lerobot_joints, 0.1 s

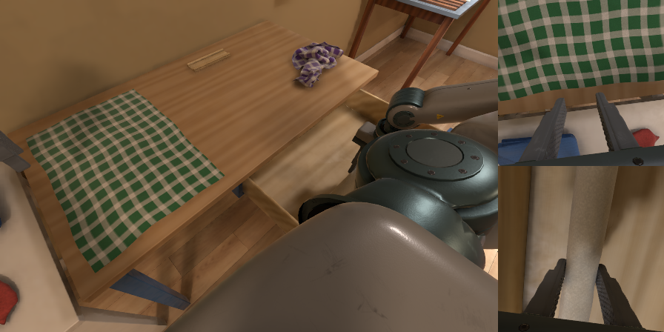R joints 72 121 -110 134 -110 58 -73, 161 -571 771, 0 0 -100, 100 1 0, 42. L joints 106 23 -105 86 -75 82 -30, 662 106 978, 0 0 -100, -100 -1 0, 44. Torso joints 652. Base. Head -43 54. Camera 106 -52 1367, 42 -40 -82, -68 -73 0
{"right_j1.pos": 71.8, "right_j2.pos": 121.3, "right_j3.pos": -110.1, "right_j4.pos": 134.3, "right_j5.pos": -110.0, "right_j6.pos": 58.0, "right_j7.pos": -73.4, "right_grip.pos": 33, "left_j1.pos": 106.3, "left_j2.pos": 23.4, "left_j3.pos": -105.4, "left_j4.pos": 86.2, "left_j5.pos": -74.7, "left_j6.pos": 82.3, "left_j7.pos": -29.7, "left_grip.pos": 34, "t1.pos": 652.1, "forward.pos": 0.0, "left.pos": 0.0, "turn_left.pos": 0.0, "pan.pos": -43.0, "tilt.pos": 54.4}

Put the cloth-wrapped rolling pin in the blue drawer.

{"right_j1.pos": 71.6, "right_j2.pos": 121.2, "right_j3.pos": -110.5, "right_j4.pos": 134.1, "right_j5.pos": -110.1, "right_j6.pos": 58.0, "right_j7.pos": -72.9, "right_grip.pos": 26, "left_j1.pos": 106.3, "left_j2.pos": 23.4, "left_j3.pos": -105.4, "left_j4.pos": 86.2, "left_j5.pos": -74.7, "left_j6.pos": 82.3, "left_j7.pos": -29.7, "left_grip.pos": 34, "t1.pos": 652.2, "forward.pos": -0.1, "left.pos": 0.2, "turn_left.pos": 0.0, "pan.pos": -42.9, "tilt.pos": 54.4}
